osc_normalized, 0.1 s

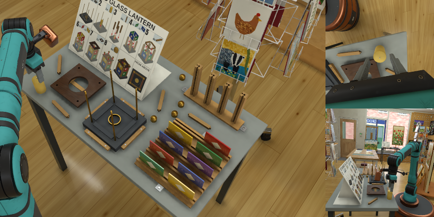R 489 491 87, 0 -1 -100, 1 100 -1, 56. Camera 78 -397 1172, 46 32 -83, 62 -78 4

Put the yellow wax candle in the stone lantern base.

[0.004, 0.002, -0.057, 0.000, 0.000, 0.000, -0.01]
